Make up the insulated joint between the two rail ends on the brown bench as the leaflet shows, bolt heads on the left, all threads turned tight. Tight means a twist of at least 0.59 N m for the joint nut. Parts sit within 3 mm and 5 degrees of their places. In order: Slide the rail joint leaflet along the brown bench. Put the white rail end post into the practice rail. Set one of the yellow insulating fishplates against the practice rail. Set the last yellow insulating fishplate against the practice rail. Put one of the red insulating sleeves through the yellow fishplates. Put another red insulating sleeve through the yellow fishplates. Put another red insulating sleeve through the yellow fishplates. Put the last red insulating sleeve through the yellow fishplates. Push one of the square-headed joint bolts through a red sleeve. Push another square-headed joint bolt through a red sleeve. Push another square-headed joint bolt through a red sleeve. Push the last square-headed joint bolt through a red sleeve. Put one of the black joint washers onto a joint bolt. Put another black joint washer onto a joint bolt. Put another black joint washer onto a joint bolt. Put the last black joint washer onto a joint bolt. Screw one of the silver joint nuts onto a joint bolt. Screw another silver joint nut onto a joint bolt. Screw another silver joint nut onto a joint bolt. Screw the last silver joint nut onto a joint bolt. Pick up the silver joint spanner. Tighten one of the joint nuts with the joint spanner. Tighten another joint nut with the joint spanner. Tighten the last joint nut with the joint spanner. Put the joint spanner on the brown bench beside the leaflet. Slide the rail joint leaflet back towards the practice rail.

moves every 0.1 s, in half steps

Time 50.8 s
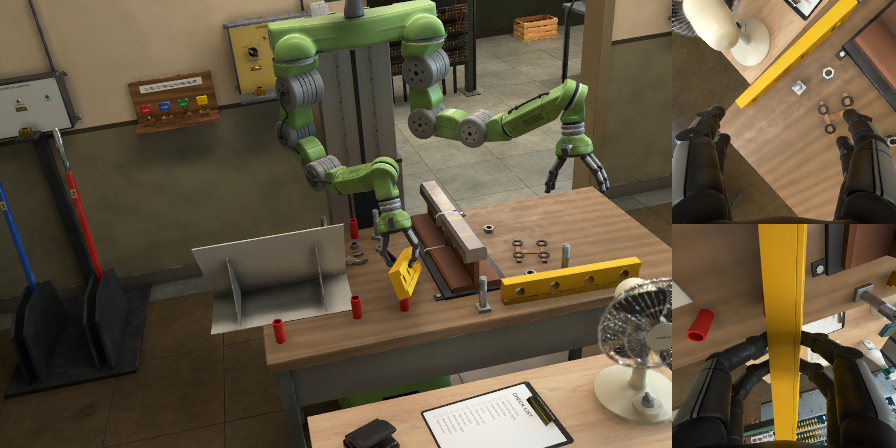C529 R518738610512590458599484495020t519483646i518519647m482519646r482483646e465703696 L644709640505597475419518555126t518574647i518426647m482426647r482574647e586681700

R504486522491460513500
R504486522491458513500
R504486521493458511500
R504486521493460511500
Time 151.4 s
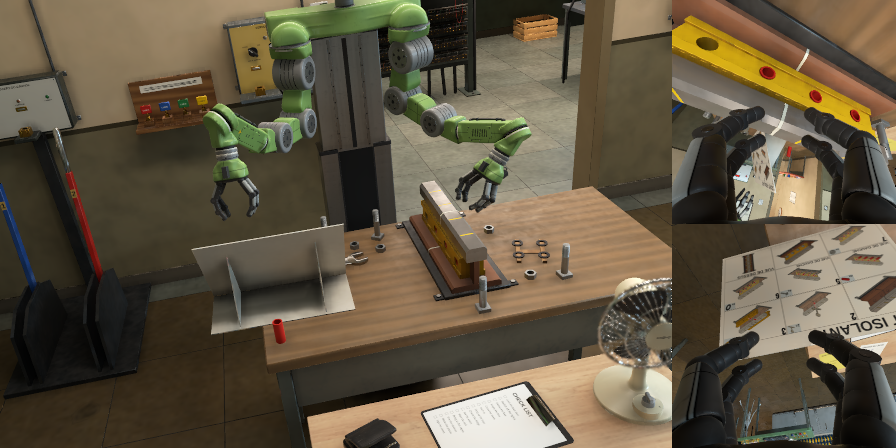C529 R407696629504596471599493492054t518465647i518535647m482535647r482465647e430674709 L574732679441579485554525419043t519530646i518470646m482470647r482530647e564690749

R452502535505534490500 L404442454542446522500
R454502536505536490500 L402444458546446525500e479482488
R454500536505536490500 L399444462550446527500e482498484
R454498536503538490500 L399446466551446529500e484506482
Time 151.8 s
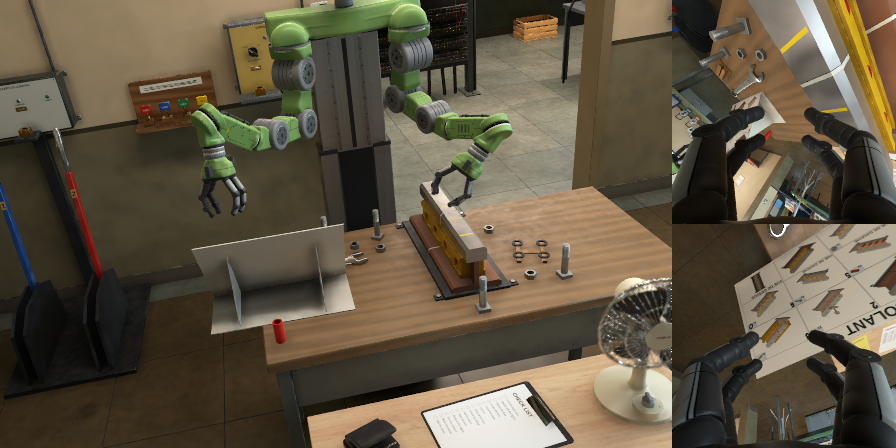C529 R397696636504596473593487467054t518465647i518535647m482535647r482465647e427672713 L554721670434574486571556458044t519530646i518470646m482470647r482530647e560685747

R456498534503538490500e491498509 L398446472555448530500e484500482
R456500534505538490500 L396448477557448530500e482500484
R457498532505536490500 L396448479559450528500e481502486
R457498532505536490500 L395450483559450528500e479508488
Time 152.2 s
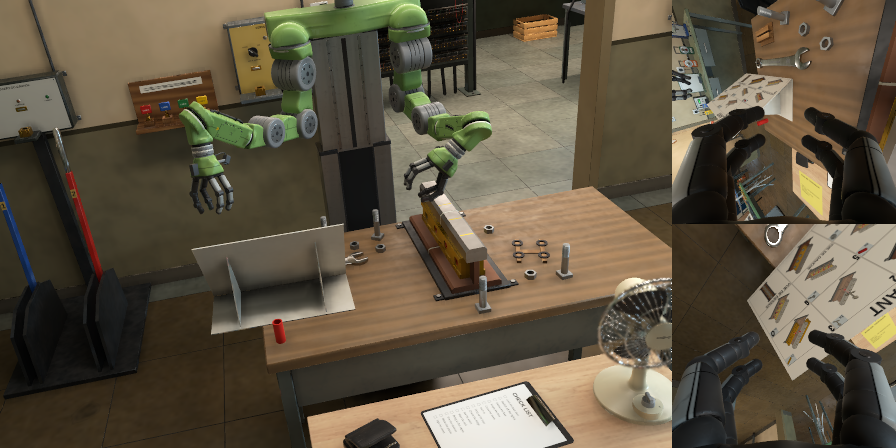C529 R388696642504597475580482443054t518465647i518535647m482535647r482465647e423671715 L532710665425565489564576511044t519530646i518470646m482470647r482530647e556685744

R456500534505538490500 L393450485559450528500e479514490
R456498534503538492500 L393448489560452526500e476506496
R456500536503538492500 L392448491558454526500e476506496
R456498536505536492500 L392448491558456526500e474506495
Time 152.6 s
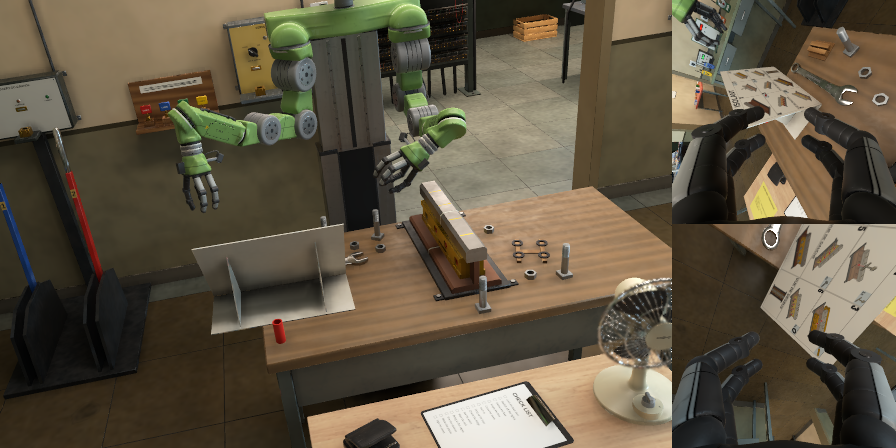C529 R379697649504597476560479423054t518465647i518535647m482535647r482465647e420669718 L510699662418557488539569560044t519530646i518470646m482470647r482530647e551686743

R456500536505536490500 L390452491558458526500e475506491
R454498536505536492500 L390448491556462526500e473504489
R454500536503534492500 L392450493554466526500
R454498536503532494500 L392450495552468523500
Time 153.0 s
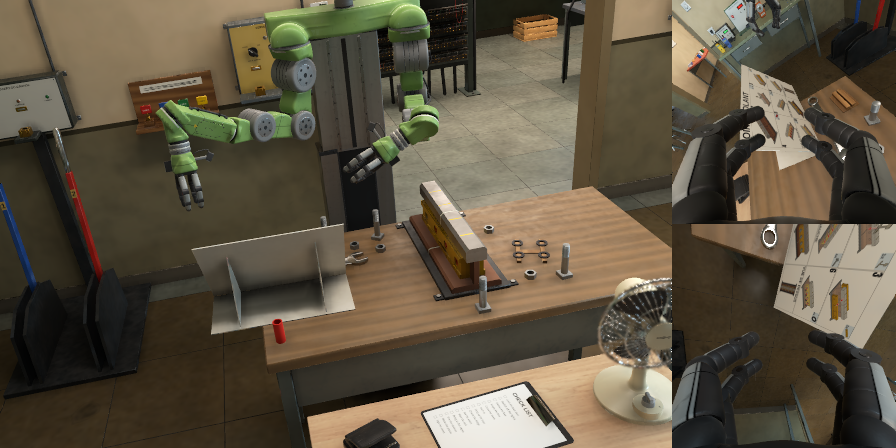C529 R369697655504597478538478410054t518465647i518535647m482535647r482465647e416666720 L487689660413548487510543590044t519530646i518470646m482470647r482530647e545687741

R456498536503530494500 L392450497548472521500
R456498536502526496500 L390448499544474521500
R463498530502522496500 L392448497540478520500
R469498525502516498500 L396452496536480518500
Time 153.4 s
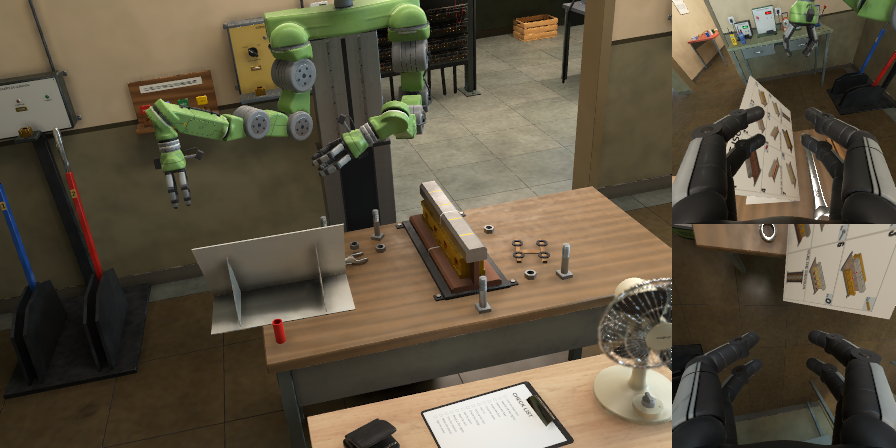C529 R360697662504598479521479405054t518465647i518535647m482535647r482465647e412664722 L464678659410540486490513599044t519530646i518470646m482470647r482530647e539683738

R476500520502512498500 L412458493527484513500
R482500516500508498500 L437468492519490508500
R491498511500504500500 L466482495510494505500
hold
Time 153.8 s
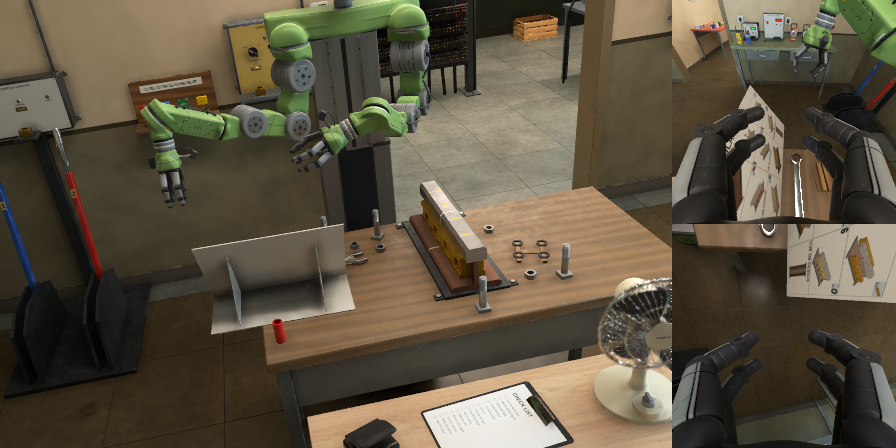C529 R356697664504598479516479404054t518465647i518535647m482535647r482465647e410663723 L452673657409538485484500599044t519530646i518470646m482470647r482530647e533679734

L502498504
hold
hold
hold
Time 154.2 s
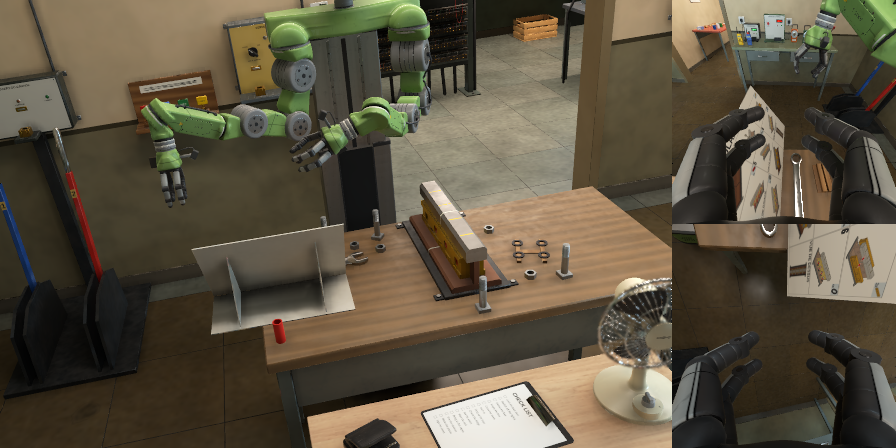C529 R357697664503598480517479404054t518465647i518535647m482535647r482465647e410663723 L452673657409537485483500599044t519530646i518470646m482470647r482530647e533679734

R502504502e500500498 L502504502e498506496
R502514502e500512500 L502516502e500516498
R504530502e500530500 L504530502e500528500
R504542502e498542500 L504542502e500538500
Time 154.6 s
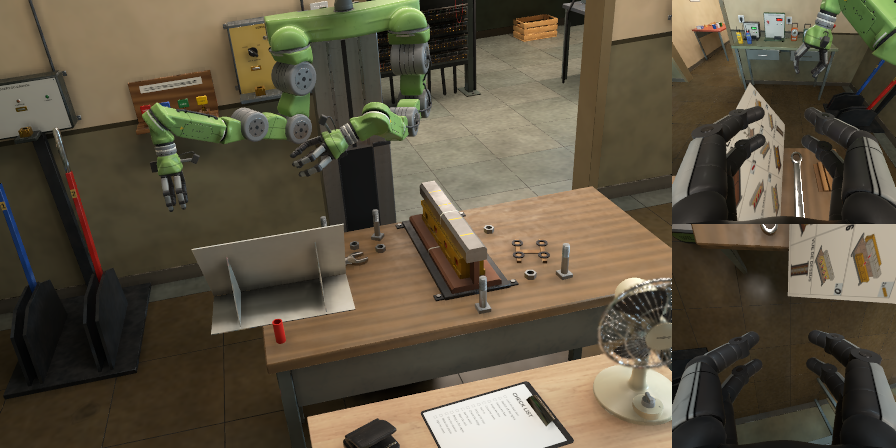C529 R357702664503598480517479404054t518465647i518535647m482535647r482465647e410666723 L452678657409537485483500599044t519530646i518470646m482470647r482530647e533682735

R502546504e498544498 L502544502e500542500
R502540504e498542498 L502542502e498540500
R502536504e498540498 L502536504e498538498
R502536502e498538498 L502536504e498538498
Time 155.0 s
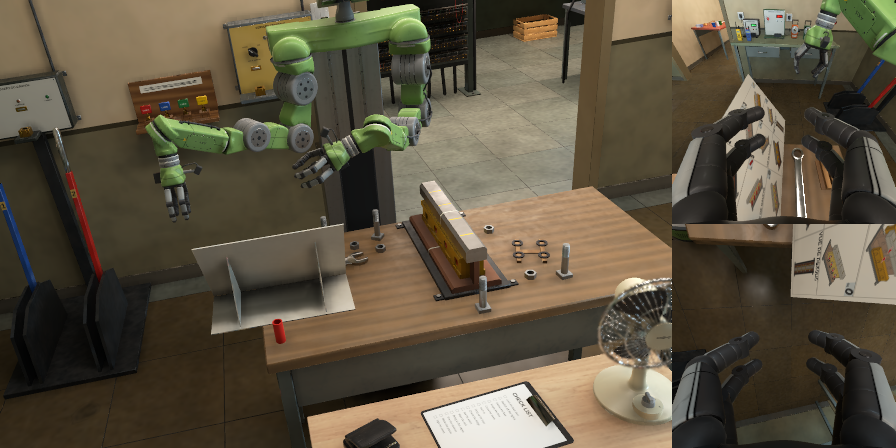C529 R357711664503598480517479404054t518465647i518535647m482535647r482465647e410675723 L452686657409537485483500599044t519530646i518470646m482470647r482530647e533691735

R502536502e498538498 L502536504e498538498
R502536502e498538498 L502538502e498538498
R502532502e498536498 L502532502e498536496
R502520502e496526496 L502520502e497528494
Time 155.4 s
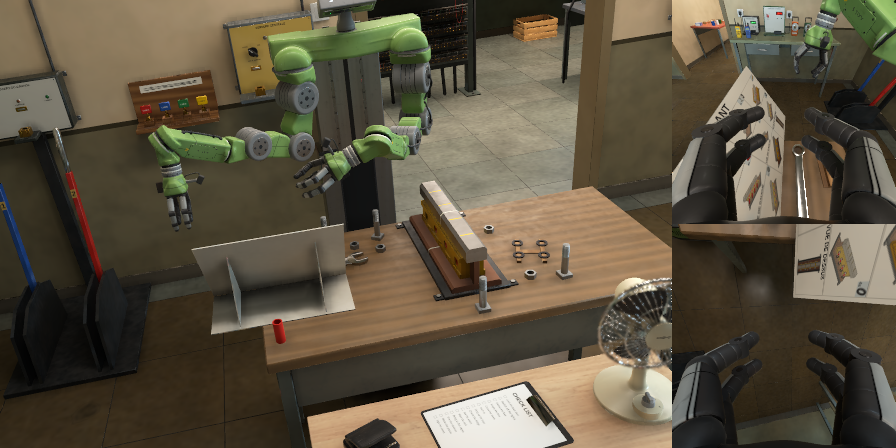C529 R357718664503598480517479404054t518465647i518535647m482535647r482465647e410683723 L452694657409537485483500599044t519530646i518470646m482470647r482530647e533699735

hold
hold
hold
hold
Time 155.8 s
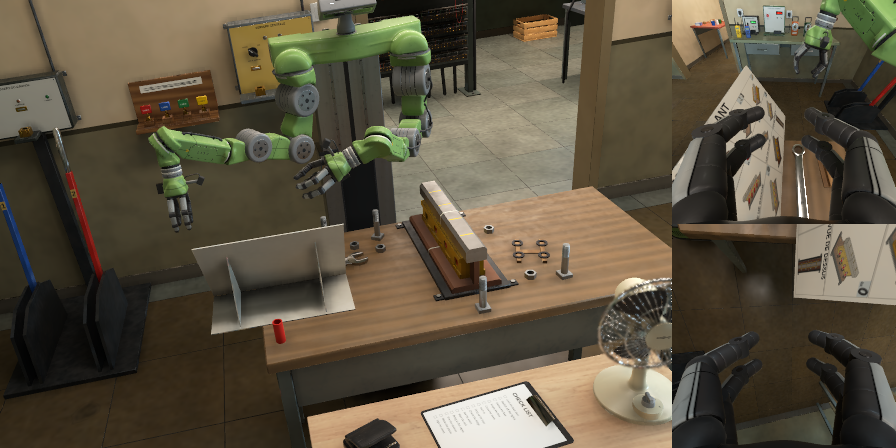C529 R357718664503598480517479404054t518465647i518535647m482535647r482465647e410684723 L452694657409537485483500599044t519530646i518470646m482470647r482530647e533700734

hold
B503499500
L502498502 B512497500
B524495501
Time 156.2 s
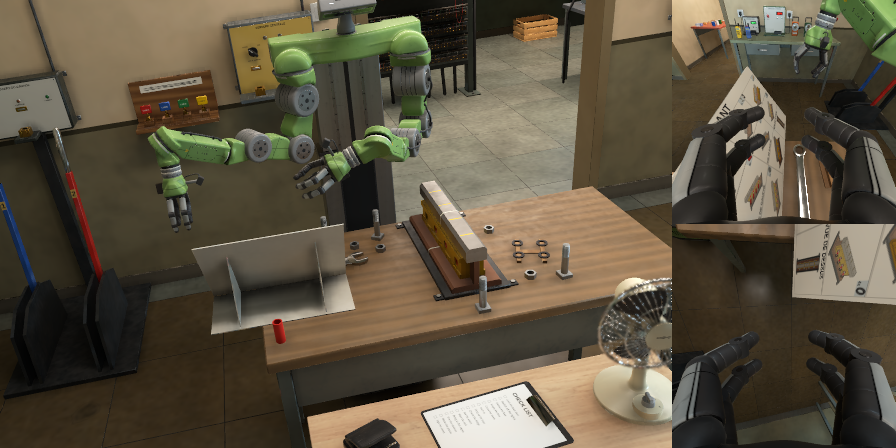C529 R356718662503598479517479404054t518465647i518535647m482535647r482465647e410684721 L452693656409537484483501599044t519530646i518470646m482470647r482530647e533700733

B536492501
B544490501
B550488501
B553487502
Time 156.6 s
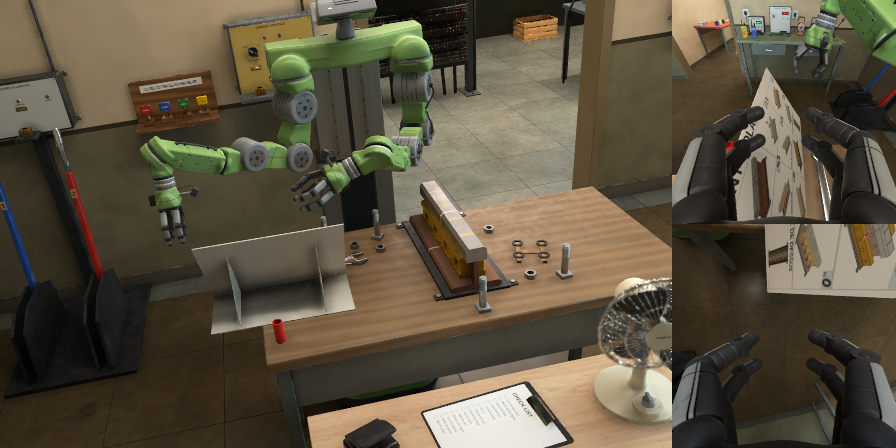C529 R356719641503598480517479404054t518465647i518535647m482535647r482465647e409684704 L451694635409537484483500599044t519530646i518470646m482470647r482530647e532700716

B553487502
B549489501
B542491501
B533493501
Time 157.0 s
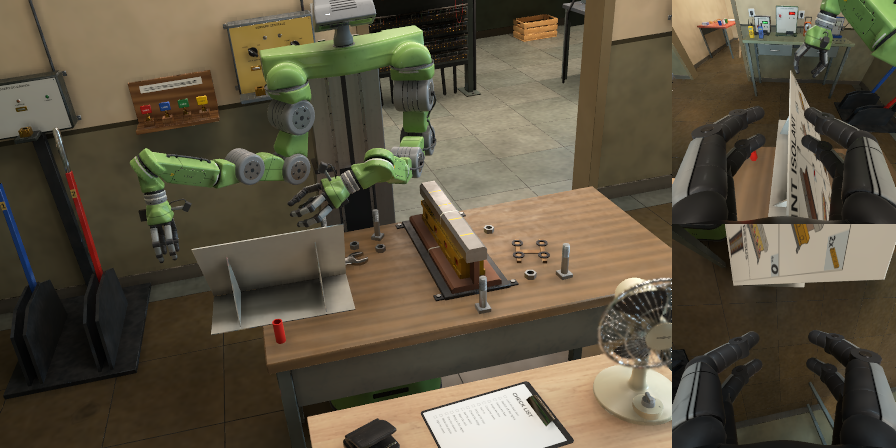C529 R355719621503598480517480404054t518465647i518535647m482535647r482465647e408684683 L451694615409537484483500598044t519530646i518470646m482470647r482530647e531700695

B522495501
hold
hold
hold
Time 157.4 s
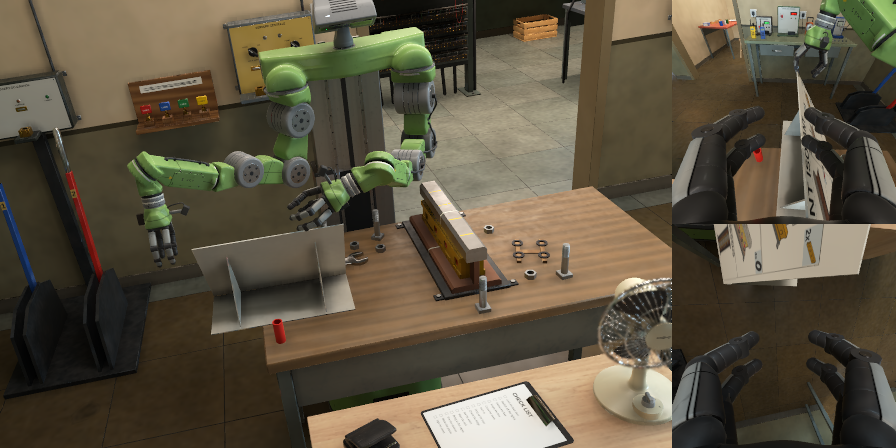C529 R355718618503598480517479404054t518465647i518535647m482535647r482465647e408684678 L451694612409537484483500598044t519530646i518470646m482470647r482530647e531701690

R503496506
hold
hold
hold
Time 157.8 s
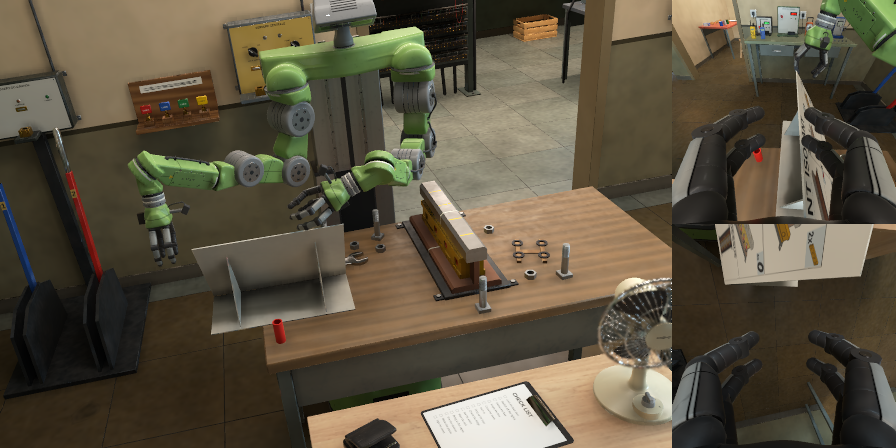C529 R355719617503598480517479404054t518465647i518535647m482535647r482465647e408684677 L451694611409537484483500598044t519530646i518470646m482470647r482530647e531700690

hold
hold
hold
hold
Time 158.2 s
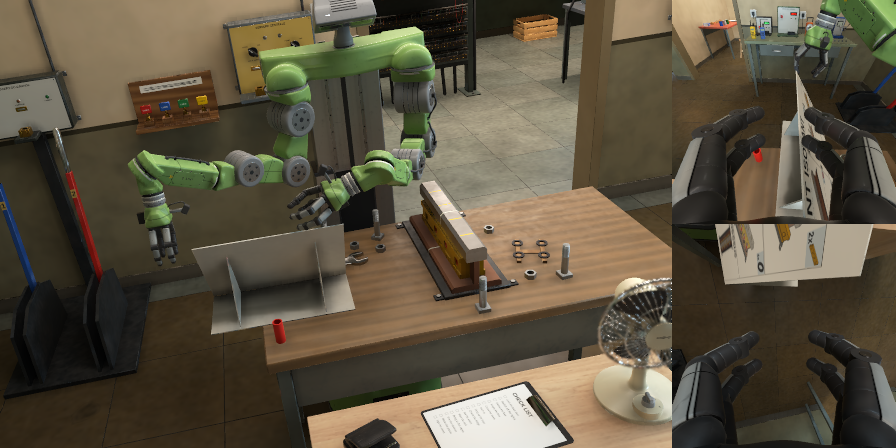C529 R355718618503598479517479404054t518465647i518535647m482535647r482465647e408684677 L451694612409537484483500598044t519530646i518470646m482470647r482530647e531700690

L484508478502502504500
L467518452501506506500
L451528431503510510500
L444536422503510512500
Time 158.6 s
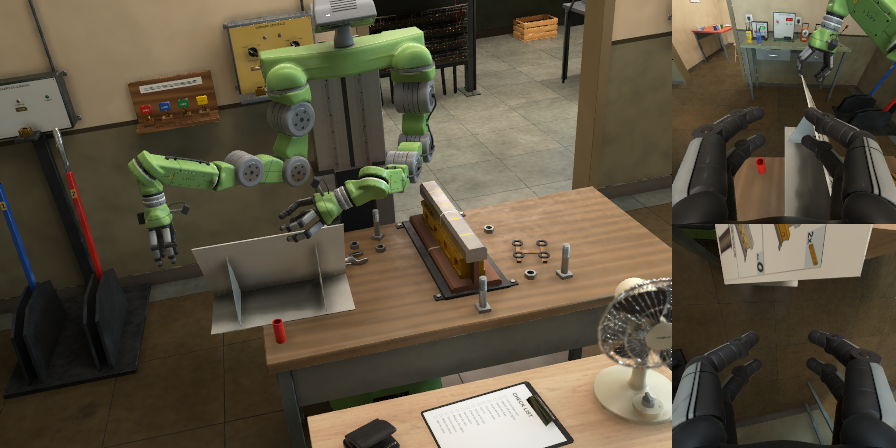C529 R355718618503598480517479404054t518465647i518535647m482535647r482465647e408684677 L443698602406533490488497599044t519530646i518470646m482470647r482530647e527698681

L443552424503510514500
L450568433501508512500
L463590448501504510500
L473604465
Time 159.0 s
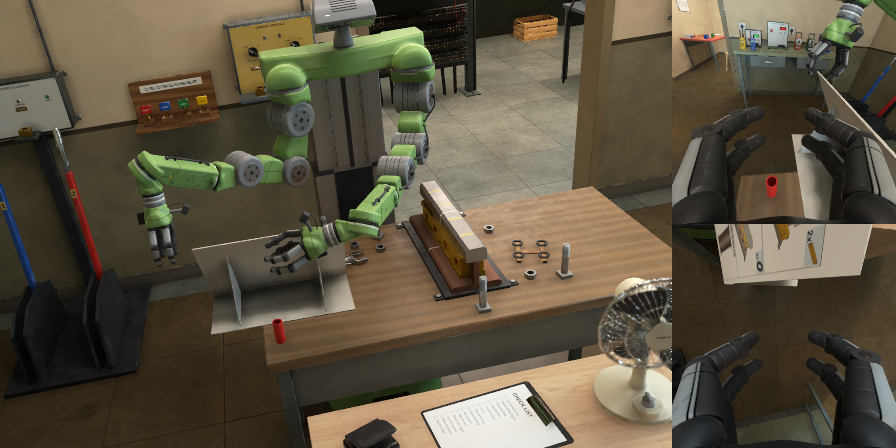C529 R355718618503598480517479404054t518465647i518535647m482535647r482465647e408684678 L433713589403526496494495600044t519530646i518470646m482470647r482530647e521695665

L484616480500496502500
L487616489498492496500
L486608499495480485500
L483592504494472475500
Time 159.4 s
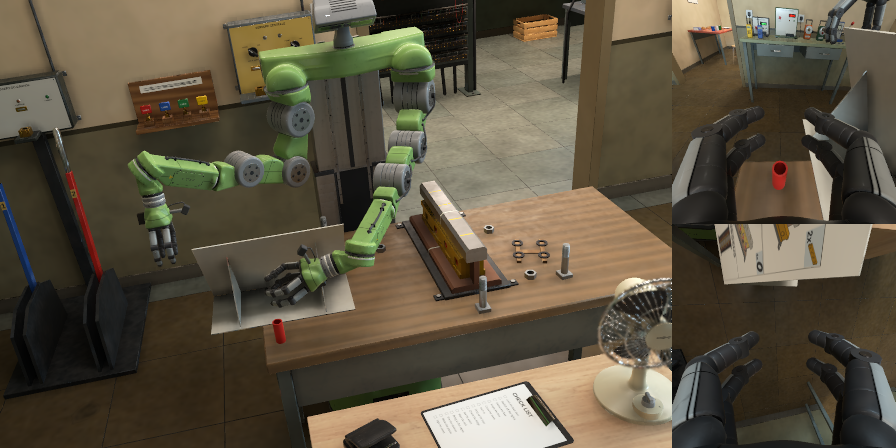C529 R355718617503598480517479404054t518465647i518535647m482535647r482465647e408684678 L430736586406531488486497599044t519530646i518470646m482470647r482530647e518699662

L489578509494478479500
L495560506495488489500
L502538504498494496500
L502514500
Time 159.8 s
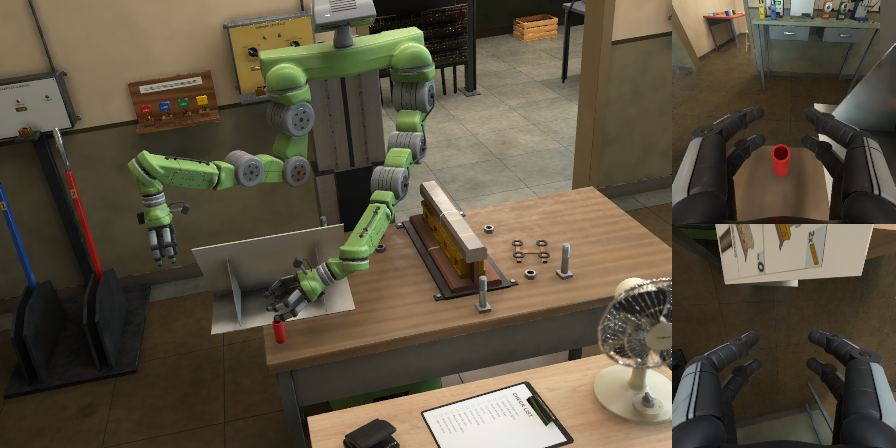C529 R355718618503598480517479404054t518465647i518535647m482535647r482465647e408684678 L428747586410537480478500598044t519530646i518470646m482470647r482530647e516704667

hold
hold
hold
hold
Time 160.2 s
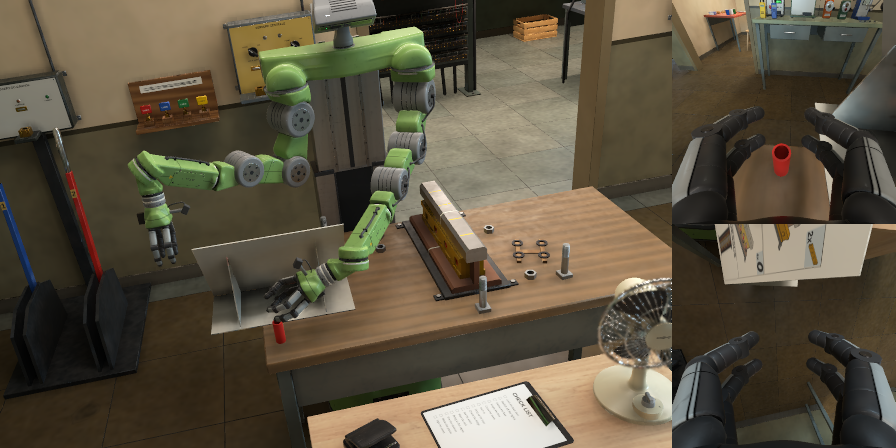C529 R355718618503598480517479404054t518465647i518535647m482535647r482465647e408684678 L428747586410538479478500598044t519530646i518470646m482470647r482530647e516704667

hold
hold
L504496502
hold
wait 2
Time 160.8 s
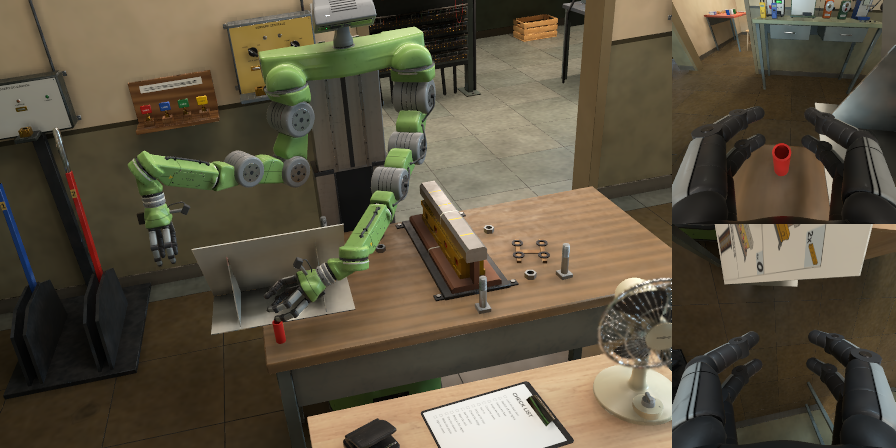C529 R355718618503598480517479404054t518465647i518535647m482535647r482465647e408684678 L429747586410538479478500598044t519530646i518470646m482470647r482530647e517704667

L502514502
L502530500
L502538500
L502532500
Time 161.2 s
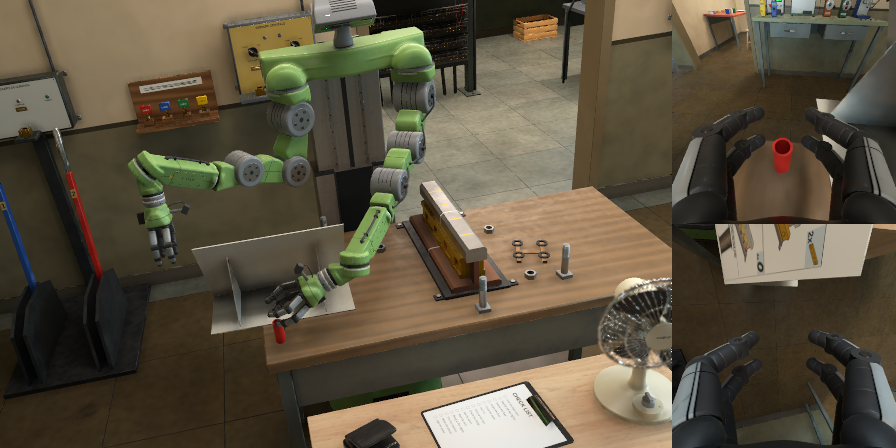C529 R355718618503598480517479404054t518465647i518535647m482535647r482465647e408684678 L429752586410537480478500598044t519530646i518470646m482470647r482530647e516704666

L502528502
L504522504
L504512504
hold
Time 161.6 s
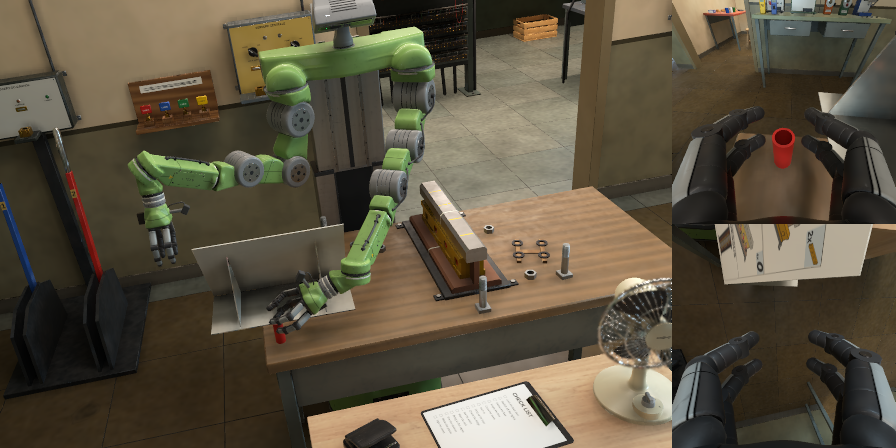C529 R355718618503598480517479404054t518465647i518535647m482535647r482465647e408684678 L429757586410537479478500598044t519530646i518470646m482470647r482530647e515705664

hold
hold
Lm500511501r500489501
Lm500519495r500481495
Lm500519494r500481494
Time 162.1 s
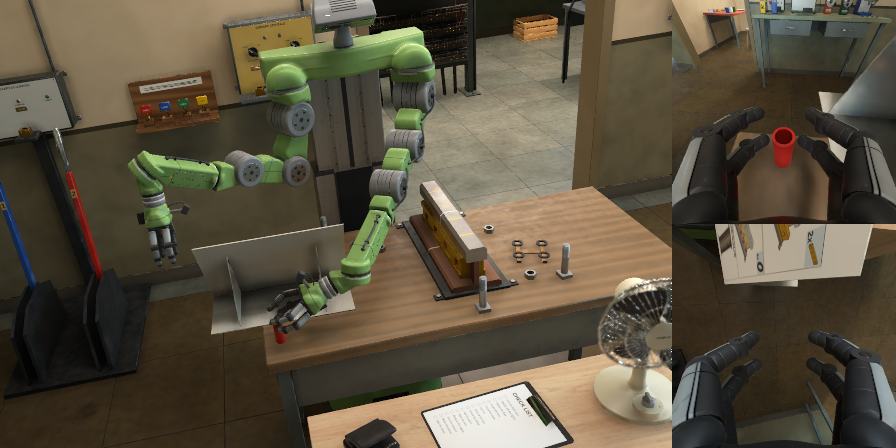C529 R355718618503598480517479404054t518465647i518535647m482535647r482465647e408684678 L429757585410538479478500598044t519530646i518470646m482479646r482521646e515705664

Lm500519493r500481493
Lm500518492r500482492
Lm500518492
hold
